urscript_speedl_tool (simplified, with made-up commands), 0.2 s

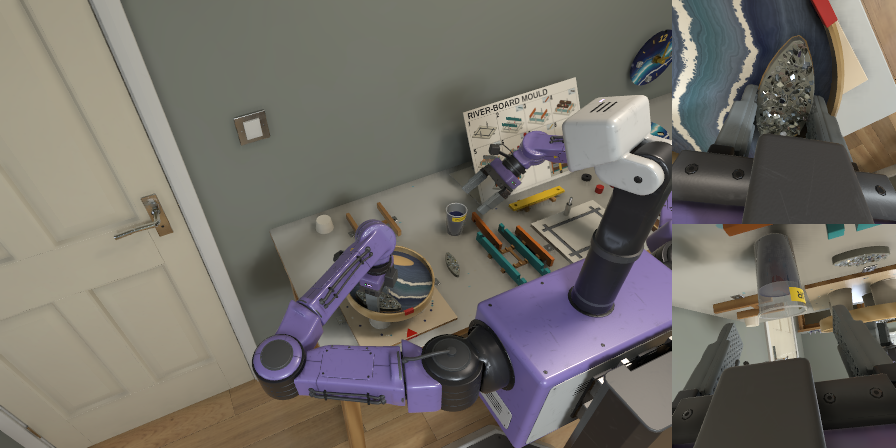R 317 905 1023, -74 64 -18, 24 0 -97, 89. L 15 927 703, 0 100 0, -44 0 -90, 49. Base. Camera 1842, -7 69 73, 100 10 0

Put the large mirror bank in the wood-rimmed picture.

right: speedl(in_tool([0.000, 0.000, 0.000, 0.00, 0.00, 0.00]), a=5)
right: rq_move(13)
left: speedl(in_tool([0.000, 0.002, 0.000, 0.00, 0.00, 0.00]), a=5)
left: rq_move(82)
set_base([0.000, 0.000, 0.00])
